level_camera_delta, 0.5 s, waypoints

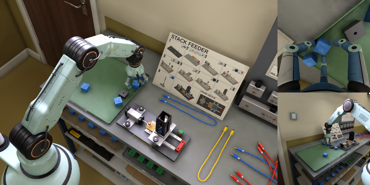R -26 1169 950, 0 100 0, -97 0 23, 55, tips 0 -35 147, 31 18 146, -31 18 147. Base. Camera 2104, 0 80 60, 100 1 0

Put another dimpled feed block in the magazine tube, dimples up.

R500502500500500500477t500513500i490494500m510494500
